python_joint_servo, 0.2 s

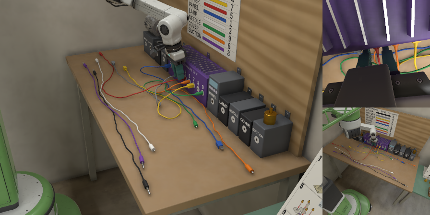R joints -59 73 112 112 -56 -72 -62, 722 1 913, 19 1 -98, 1 -100 0, 24. Torso joints 551. Base. Camera 121 -1336 1553, 32 82 -48, 93 -37 -2
arm.servo_j([-1.034, 1.279, 1.950, 1.952, -0.973, -1.255, -1.083])
arm.gripper.move(0.024)
torso.move(0.551)
base.move(0.000, 0.000, 0.000)

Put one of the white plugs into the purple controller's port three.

arm.servo_j([-1.101, 1.325, 1.938, 2.052, -0.994, -1.297, -1.162])
